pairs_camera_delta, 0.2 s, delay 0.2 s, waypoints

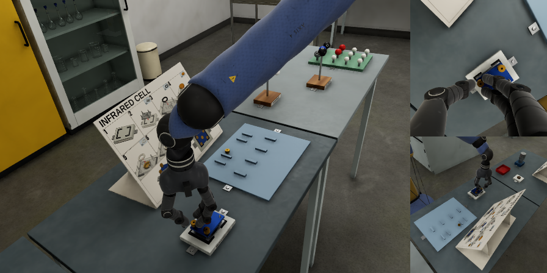R -35 203 810, 10 82 57, 97 -21 14, 12, tips 0 -18 176, 15 17 178, -15 16 178. Camera 684, -10 -82 -57

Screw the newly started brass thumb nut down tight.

position x=+0 y=+1 z=-3 rotation rx=-3.9 ry=-31.8 rz=-21.9 grip=-1 thumb thumb_x=+0 thumb_y=+0 thumb_z=+0 index index_x=+0 index_y=+0 index_z=+0 middle middle_x=+0 middle_y=+0 middle_z=+0
